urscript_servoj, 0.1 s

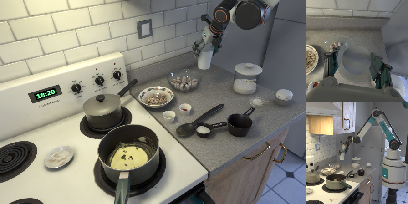R joints 32 33 146 -19 60 -145, 567 -414 204, 27 -50 -82, -88 -48 0, 82. Torso joints 291. Camera 554 569 589, 24 -79 -57, -97 -24 -7
servoj([0.5529, 0.5836, 2.5401, -0.3311, 1.0553, -2.5349])
rq_move(80)
set_torso([0.291])

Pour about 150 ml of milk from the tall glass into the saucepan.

servoj([0.4641, 0.5503, 2.5358, -0.3586, 1.0747, -2.4774])
rq_move(101)
